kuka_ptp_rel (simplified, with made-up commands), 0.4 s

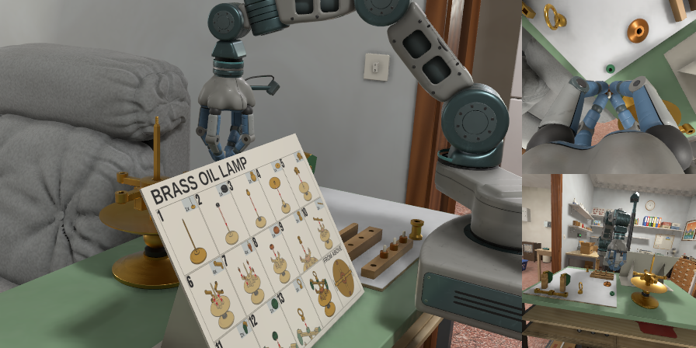R joints 44 -62 34 74 4 70 -84, 626 19 182, 3 -1 -100, -15 99 -2, 10, tips 0 -14 157, 14 0 157, 0 15 157, -15 0 157. Torso joints 589. Base. Camera -136 1074 498, 52 -81 -26, -84 -55 4

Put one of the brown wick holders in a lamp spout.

PTP_REL {A1 -17.49, A2 16.06, A3 9.33, A4 -20.22, A5 2.66, A6 9.76, A7 -17.64}
GRIP(0.0)
